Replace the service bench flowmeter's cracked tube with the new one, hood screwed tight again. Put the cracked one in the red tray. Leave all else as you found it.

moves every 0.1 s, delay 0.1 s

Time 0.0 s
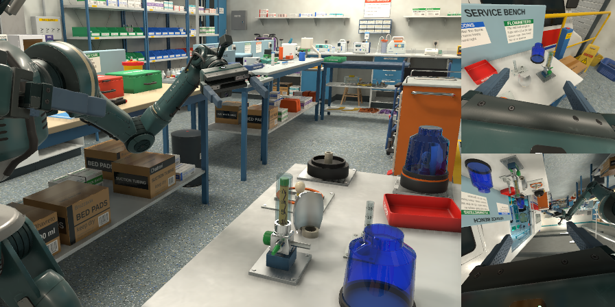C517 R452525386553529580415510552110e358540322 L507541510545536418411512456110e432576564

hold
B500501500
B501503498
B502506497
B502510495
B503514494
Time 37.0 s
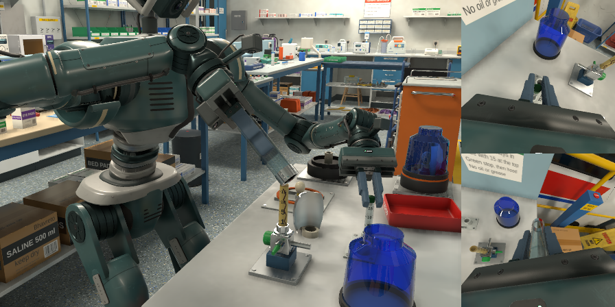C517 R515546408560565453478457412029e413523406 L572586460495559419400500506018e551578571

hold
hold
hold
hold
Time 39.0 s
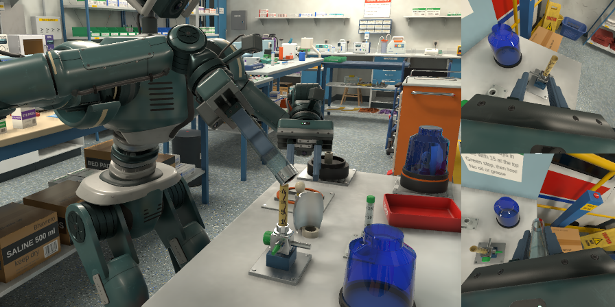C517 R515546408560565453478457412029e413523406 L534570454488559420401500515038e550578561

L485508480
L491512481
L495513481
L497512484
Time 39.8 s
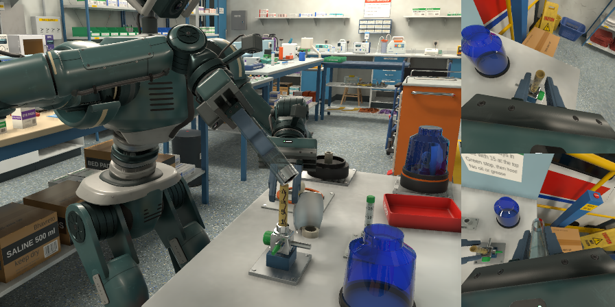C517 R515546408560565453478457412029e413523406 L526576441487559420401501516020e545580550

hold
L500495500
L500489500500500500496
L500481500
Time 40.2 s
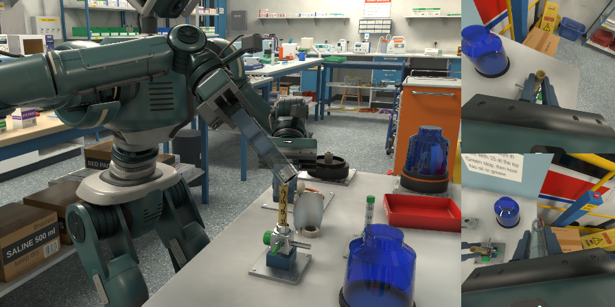C517 R515546408560565453478457412029e413523406 L526576441487559420401501516015e545580550

L502478501
L507479505501501497500
L514483510501503493500e510488502
L526492518502505488500e514489514
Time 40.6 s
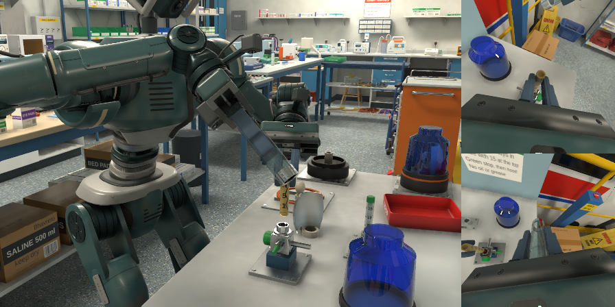C517 R515546408560565453478457412029e413523406 L527567442488560421402503517015e549574548

L535499524503508483500
L542503529504510477500
L545504531506513472500
L546505532508516468500
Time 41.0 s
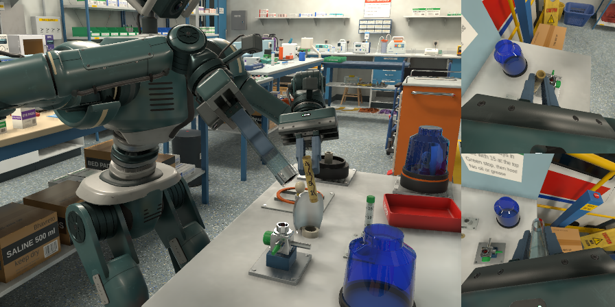C517 R516546408560565453478457412029e413523406 L540566451494564424407524528015e555570556

L547505532510519465500
L546507533513522462500
L546508533516525461500
L547509533519527461500
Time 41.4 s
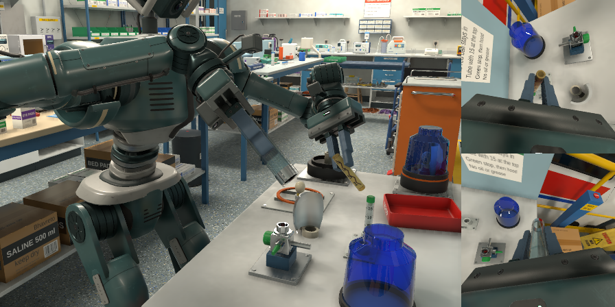C517 R515546408560565453478457412029e413523406 L559568465510574434439557555015e562559569

L547510533521528463500
L546512533523527467500
L546513533523527470500
L545514532522525474500
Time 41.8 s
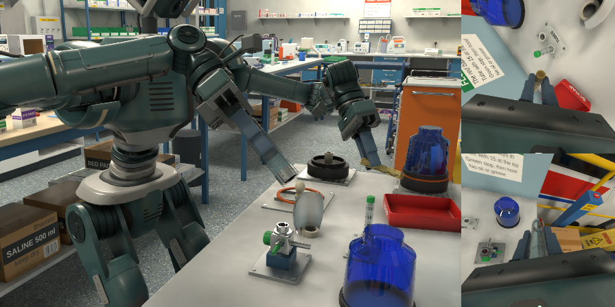C517 R515546408560565453478457412029e413523406 L581572481530583453505548587015e565548580

L545515532521522478500
L543517531520519482500
L541519530518517485500
L533524524513513489500
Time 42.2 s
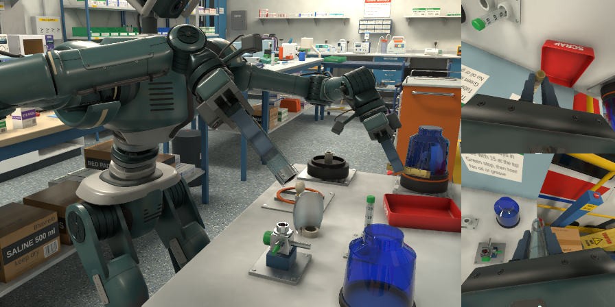C517 R515546408560565453478457412029e413523406 L600579495542584467543514589015e565545587

L523528517508508493500
L513531510504504497500
L507531505
L503523501
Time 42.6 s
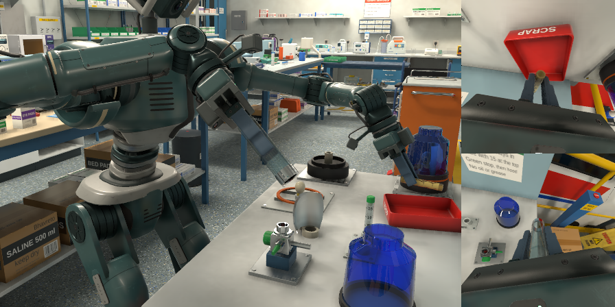C517 R515546408560565453478457412029e413523406 L608589501546584471553500585015e564547589

L500516500
L499507500
hold
hold
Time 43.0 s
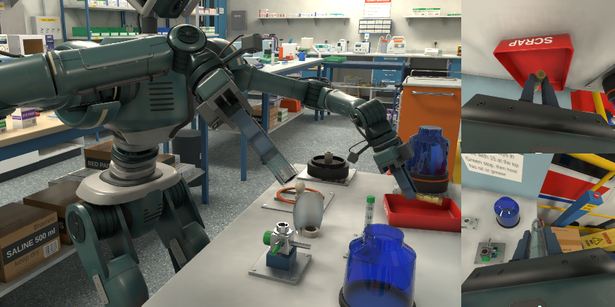C517 R515546408560565453478457412029e413523406 L609597501546584471553500585015e563550589

L501503499
L503508499
L505515498
L506518498
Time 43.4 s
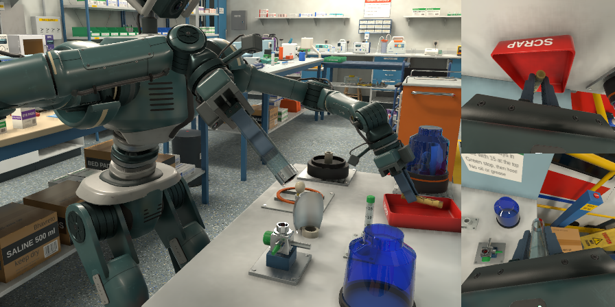C517 R515546408560565453478457412029e413523406 L610600501546584471553500585015e563551588

L504516499
L502512499501500500500
L501509499
L500507500
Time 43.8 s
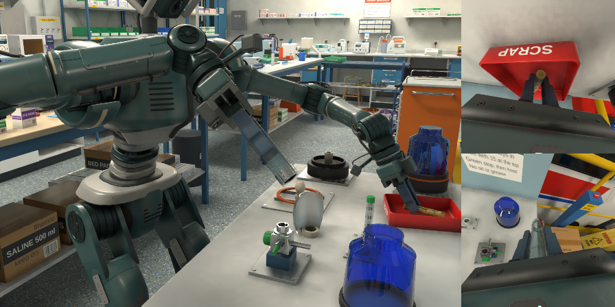C517 R515546408560565453478457412029e413523406 L611605500546584472553500585015e563552587

L500504501
hold
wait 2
L500500500500500500514
hold
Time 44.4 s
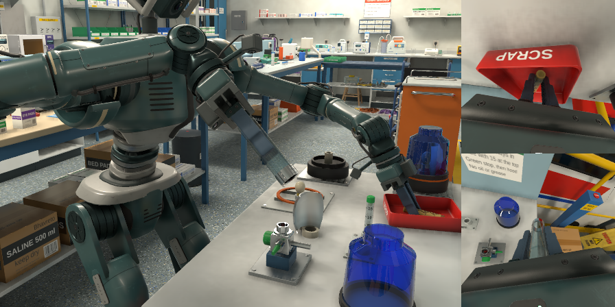C517 R515546408560565453478457412029e413523406 L612606501546584472553500585015e563553587

hold
hold
hold
hold
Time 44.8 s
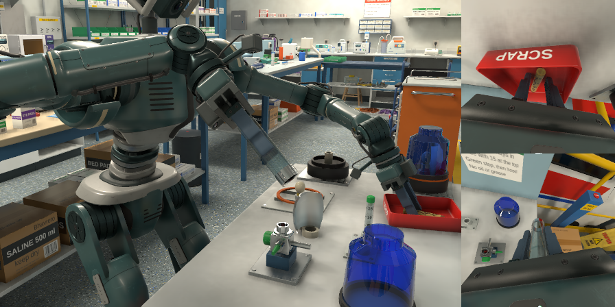C517 R515546408560565453478457412029e413523406 L612606501546584472553500585029e563553587

hold
L500495500
L500489500
L500478500
L498470499499499500516
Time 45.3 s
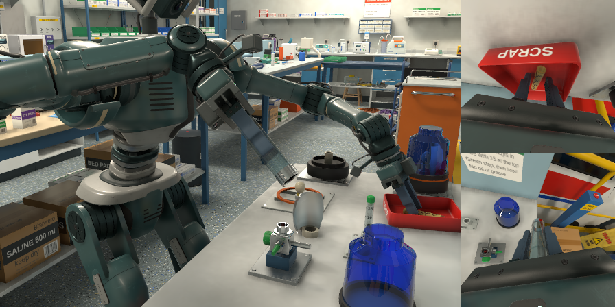C517 R515546408560565453478457412029e413523406 L611604501546584472553500585029e563552587

L492467496496496503500
L485470492491491507500
L479479488482482514500
L476486486474474521500
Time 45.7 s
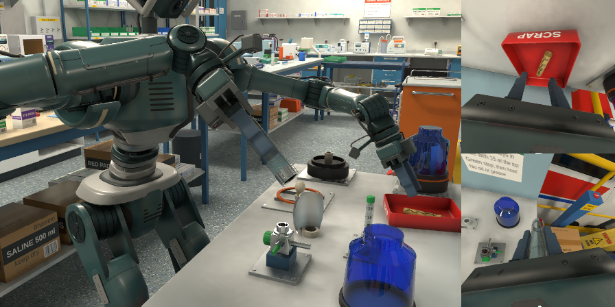C517 R515546408560565453478457412029e413523406 L607590498543584468544511589045e564549588

L475494486472470526500
L476496486472469529500
L477498486474469532500
L478497487475469534500
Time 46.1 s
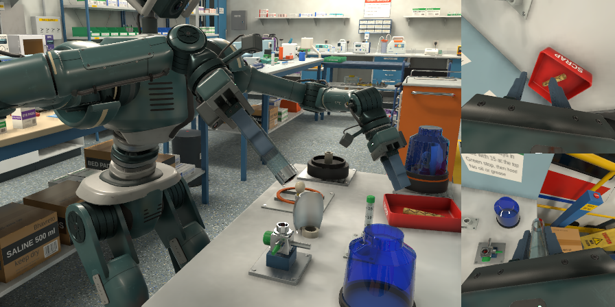C517 R515546408560565453478457412029e413523406 L598588493531582452500550586045e562552591

L479497488477470536500
L479497489479472538500
L477497488482473540500
L476497487484475541500
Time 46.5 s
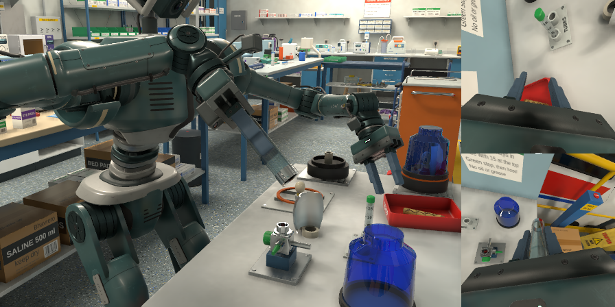C517 R515546408560565453478457412029e413523406 L589587488516574435439559553045e559558594

L473497485486476542500
L472498483488478541500
L475502480491485531500
L481507478495491520500
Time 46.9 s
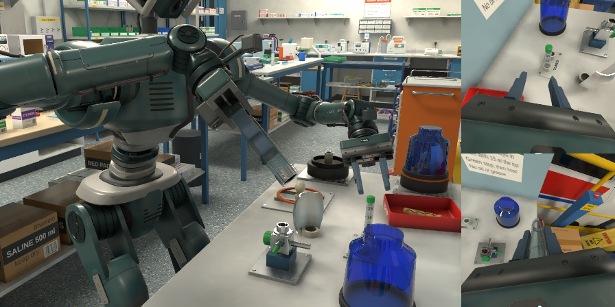C517 R515546408560565453478457412029e413523406 L578586481500563422403517515045e556564595

L489509481498496509500
L496507488
L499504495500500500500
hold
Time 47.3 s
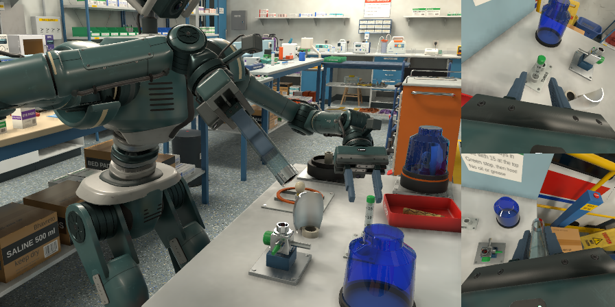C517 R515546408560565453478457412029e413523406 L573589474495559419400500506045e555569590

hold
L501503497500500500485
L501505494
L500508489
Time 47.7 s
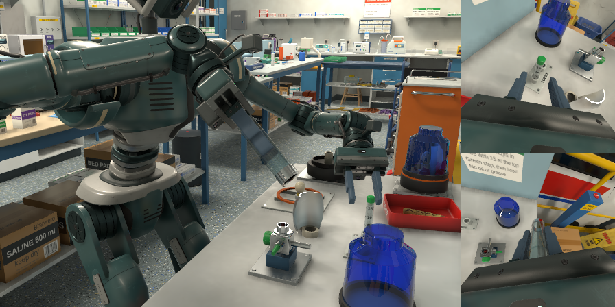C517 R515546408560565453478457412029e413523406 L573590473495559419400500506040e555569589

L499510486
L499511484
L500510484
L500508488
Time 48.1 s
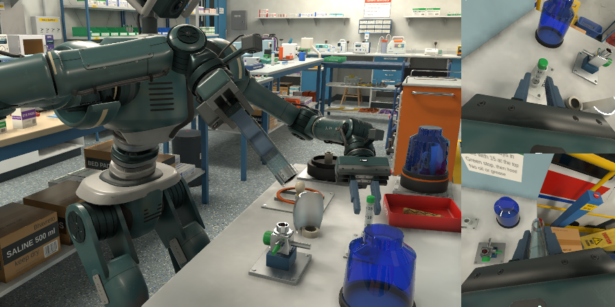C517 R515546408560565453478457412029e413523406 L573594468495559419400500506030e555572584

L500506492500500499482
hold
hold
hold
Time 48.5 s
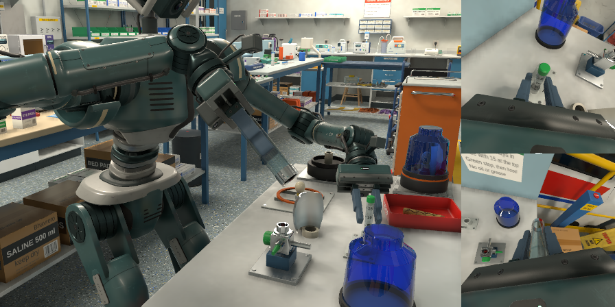C517 R515546408560565453478457412029e413523406 L573596464495559419400500506021e554573580

hold
hold
L500500500500500500496
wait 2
L500495500
L500489500
L500480500
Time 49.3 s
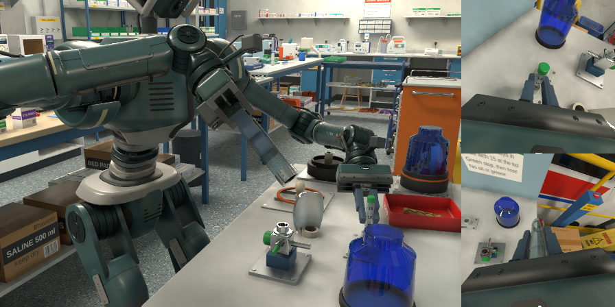C517 R516546408560565453478457412029e413523406 L573595464495559419400501506015e555572580

L498474499
L493471496
L484472492500501500500
L471477486500502500500
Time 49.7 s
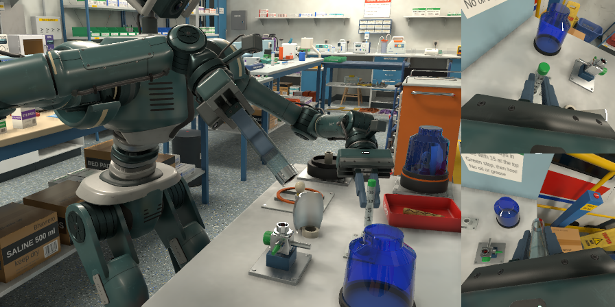C517 R515546408560565453478457412029e413523406 L572586463495559419400501506015e557569579

L461482482500503500500
L455484478500503501500
L453484478500503501500
L451483477500504500500
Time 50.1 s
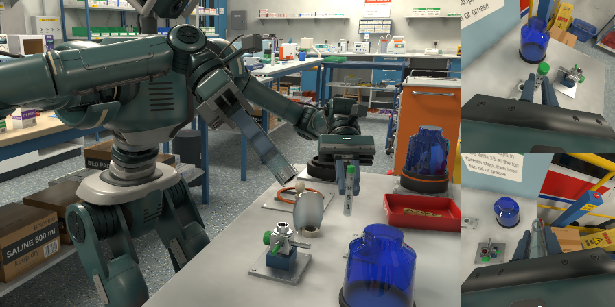C517 R515546408560565453478457412029e413523406 L557578456493559420400500509015e557569572

L452485478500504500500
L455485478500504500500
L459488480
L467494484499502500500
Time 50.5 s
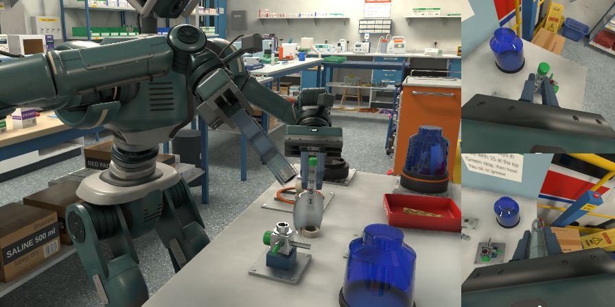C517 R515546408560565453478457412029e413523406 L537571446488559420401500515015e556568558

L476503489
L488509495
L495510498
L499507500
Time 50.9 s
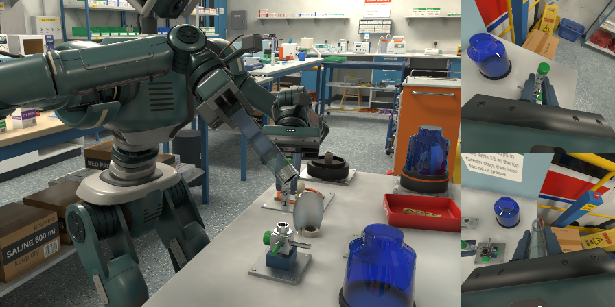C517 R515546408560565453478457412029e413523406 L527571441487558420401500516015e553570551

hold
hold
hold
L500501500
L498503500
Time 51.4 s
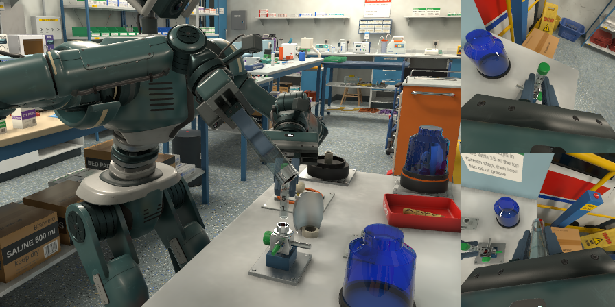C517 R515546408560565453478457412029e413523406 L526573441487558420401500516015e553571551

L498504500501500501500
L499505500
L500505500500500500500
L500506500
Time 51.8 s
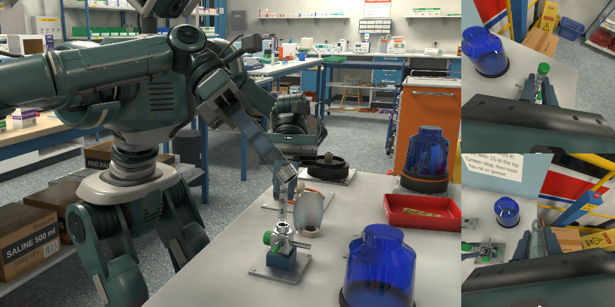C517 R515546408560565453478457412029e413523406 L526575441486559420401499516015e552571551

L500505500
L500506500
L500506500
L500507500
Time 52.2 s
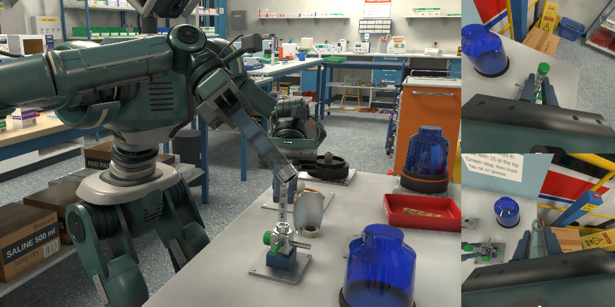C517 R515546408560565453478457412029e413523406 L526577441487558420401500516015e552572552

L499509501
L499506501
L499506501
L499506501
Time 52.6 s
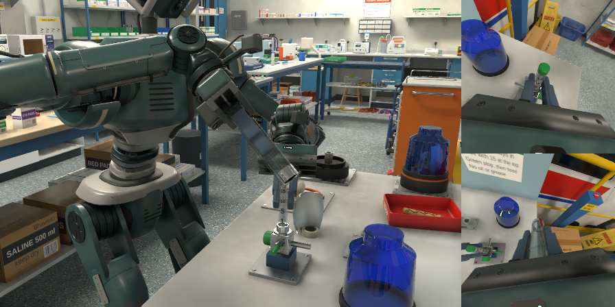C517 R515546408560565453478457412029e413523406 L526579441487558420401500516015e551574553

L499506501
L500500500500500500500
L500500500501500500500
hold
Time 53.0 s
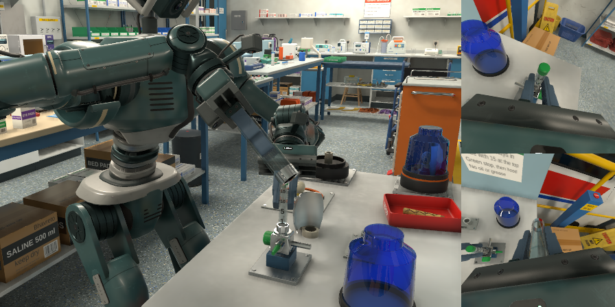C517 R515546408560565453478457412029e413523406 L526579441487558419401500516015e551574553

hold
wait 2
L499500501501500500523
hold
hold
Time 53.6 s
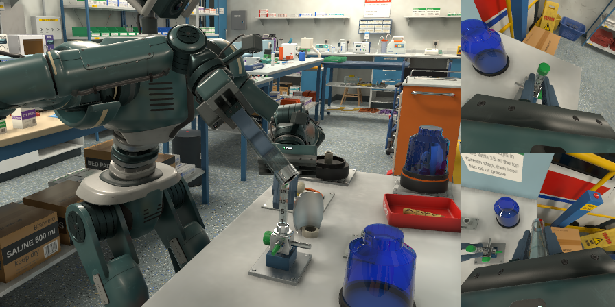C517 R515546408560565453478457412029e413523406 L526579441487559420401500516018e551574553

L500500500
hold
hold
hold
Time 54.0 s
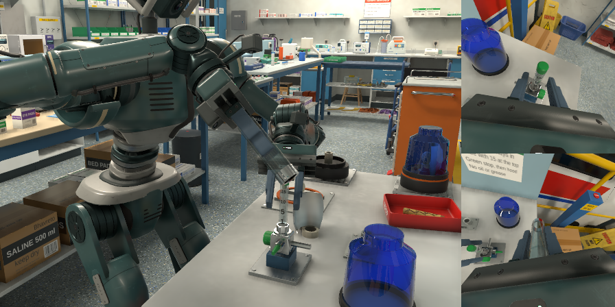C517 R515546408560565453478457412029e413523406 L526579441487559420401500516038e551574553

hold
hold
hold
hold
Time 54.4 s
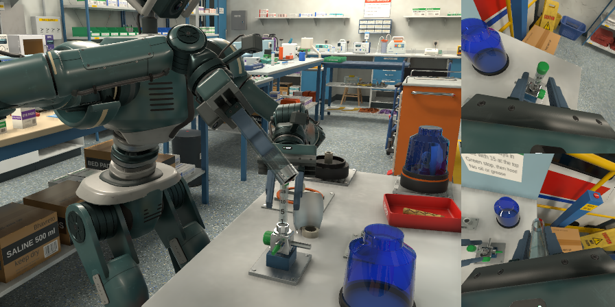C517 R515546408560565453478457412029e413523406 L526579441487559420401500516038e551574553

hold
hold
hold
hold
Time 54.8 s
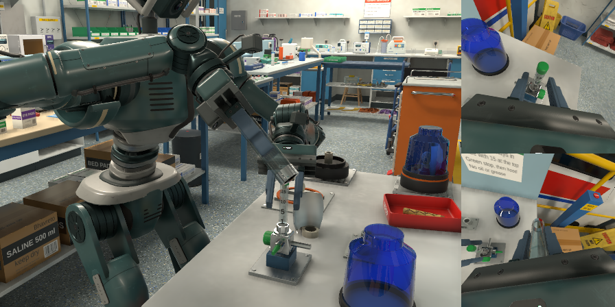C517 R515546408560565453478457412029e413523406 L526579441487559420401500516038e551574553

hold
hold
hold
hold
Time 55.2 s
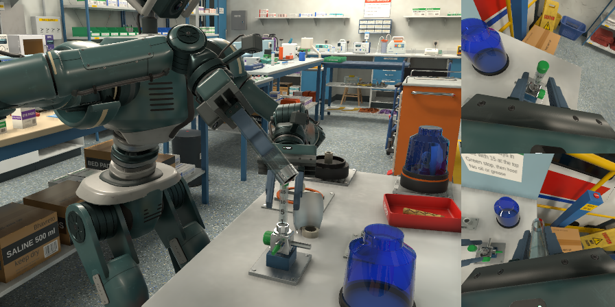C517 R515546408560565453478457412029e413523406 L526579441487559420401500516038e551574553

hold
hold
hold
hold
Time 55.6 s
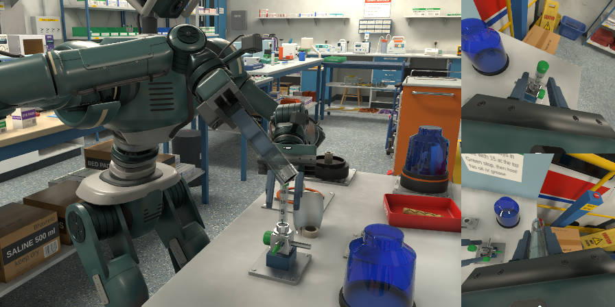C517 R515546408560565453478457412029e413523406 L526579441487559420401500516038e551574553

hold
hold
hold
hold
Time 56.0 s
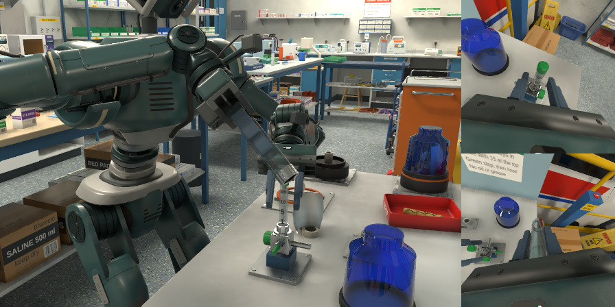C517 R515546408560565453478457412029e413523406 L526579441487559420401500516038e551574553

hold
hold
hold
hold
